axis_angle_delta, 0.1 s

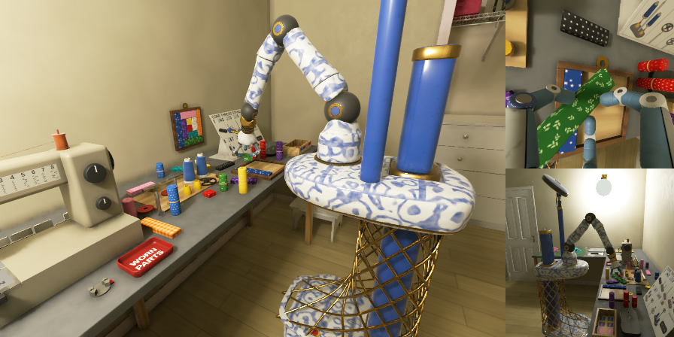R 531 -133 101, 34 -35 -88, -40 -89 20, 40, tips 0 -32 133, 21 12 132, -24 14 133. Base. Camera -111 838 437, 50 -80 -34, -86 -52 -4

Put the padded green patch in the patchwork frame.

position: -2.7 -3.9 -0.4; rotation: -0.18 -0.01 -0.98 14.3; gripper: 3.7; thumb: 0.0 0.3 -0.1; index: -0.1 0.0 -0.1; middle: 0.1 -0.2 -0.1
base: 0.0 0.0 0.0
